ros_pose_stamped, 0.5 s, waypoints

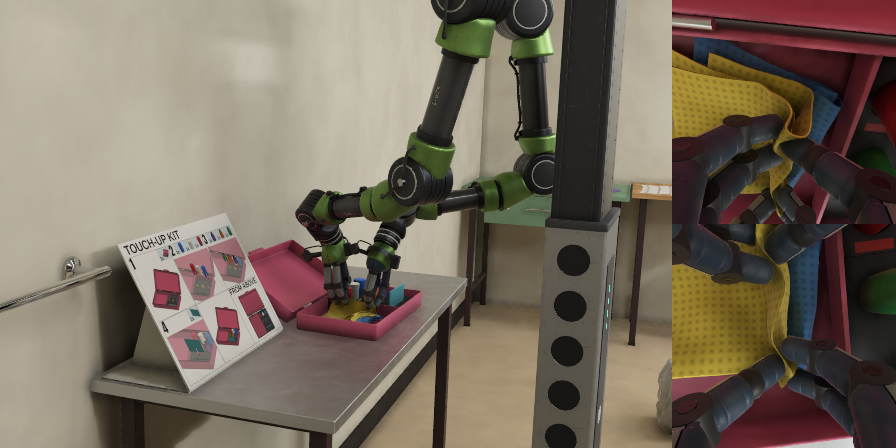R 361 -26 902, 21 -4 -98, -3 -100 3, 0, tips 0 -7 145, 12 6 147, -12 8 145. L 436 -26 902, -21 4 -98, 1 -100 -4, 0, tips 0 6 144, 12 -9 144, -12 -7 147. Base. Camera -325 1736 1418, 40 -90 -17, -91 -41 2
right_pose: {position: {x: 0.3612, y: -0.0261, z: 0.9018}, orientation: {x: 0.994, y: -0.012, z: 0.104, w: 0.018}}
right_gripper: {position: 0.0000}
right_thumb: {thumb_x: 0.0000, thumb_y: -0.0074, thumb_z: 0.1451}
right_index: {index_x: 0.0115, index_y: 0.0065, index_z: 0.1472}
right_middle: {middle_x: -0.0115, middle_y: 0.0081, middle_z: 0.1454}
left_pose: {position: {x: 0.4359, y: -0.0264, z: 0.9023}, orientation: {x: -0.994, y: -0.005, z: 0.106, w: 0.020}}
left_gripper: {position: 0.0000}
left_thumb: {thumb_x: 0.0000, thumb_y: 0.0060, thumb_z: 0.1442}
left_index: {index_x: 0.0115, index_y: -0.0088, index_z: 0.1439}
left_middle: {middle_x: -0.0115, middle_y: -0.0066, middle_z: 0.1471}
base: {forward: 0.0000, left: 0.0000, turn_left: 0.000}

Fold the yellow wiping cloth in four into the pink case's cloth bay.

right_pose: {position: {x: 0.3603, y: -0.0289, z: 0.8980}, orientation: {x: 0.994, y: -0.012, z: 0.105, w: 0.019}}
right_thumb: {thumb_x: 0.0000, thumb_y: -0.0049, thumb_z: 0.1406}
right_index: {index_x: 0.0115, index_y: 0.0060, index_z: 0.1437}
right_middle: {middle_x: -0.0115, middle_y: 0.0101, middle_z: 0.1434}
left_pose: {position: {x: 0.4362, y: -0.0282, z: 0.8995}, orientation: {x: -0.994, y: -0.005, z: 0.104, w: 0.019}}
left_thumb: {thumb_x: 0.0000, thumb_y: 0.0020, thumb_z: 0.1397}
left_index: {index_x: 0.0115, index_y: -0.0098, index_z: 0.1434}
left_middle: {middle_x: -0.0115, middle_y: -0.0026, middle_z: 0.1426}
base: {forward: 0.0000, left: 0.0002, turn_left: 0.000}
